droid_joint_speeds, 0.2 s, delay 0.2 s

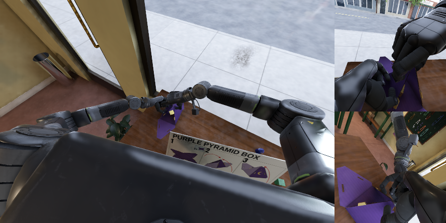R joints 67 22 -95 90 95 -37 -43, 382 82 97, 3 16 -99, -15 98 15, 29, tips 16 16 107, 16 77 108, 7 44 74, -10 40 66, -21 39 59. L joints 21 49 -55 99 81 -20 18, 397 105 46, -14 -71 -69, -97 23 -3, 9, tips 18 -30 107, 18 -63 108, 6 -44 74, -10 -40 66, -22 -39 60. Torso joints 390. Base. Head 15 61. Camera 55 18 663, 46 12 -88, 25 -97 0

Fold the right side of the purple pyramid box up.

[0.16, -0.11, -0.16, 0.06, -0.76, -0.12, 1.34, 0.70, 0.000, 0.000, 0.000, 0.000, 0.000, 0.000, 0.000, 0.000, 0.000, 0.000, 0.000, 0.000, 0.000, 0.000, 0.000, 0.00, 0.00, 0.00, 0.00, 0.00, 0.00, 0.00, 0.90, 0.000, 0.000, 0.000, -0.001, -0.005, 0.005, 0.000, 0.000, 0.000, 0.000, 0.000, 0.000, 0.000, 0.000, 0.000, 0.000, 0.000, 0.000, 0.00, 0.00, 0.00]
